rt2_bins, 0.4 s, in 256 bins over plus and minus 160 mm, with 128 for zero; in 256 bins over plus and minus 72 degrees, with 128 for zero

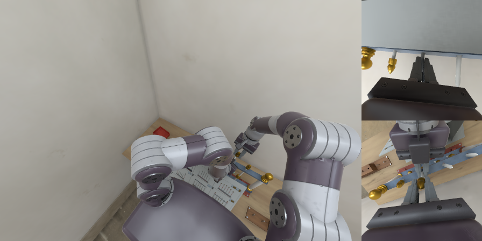R 439 -51 337, -14 3 -99, 21 98 0, 19. L 426 -45 266, 75 -26 -60, 33 94 0, 9. Base. Camera 8 43 972, 55 36 -76, 55 -84 0

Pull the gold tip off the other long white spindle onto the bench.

0 118 61 130 128 127 119 254 128 128 127 128 128 128 179 128 128 128
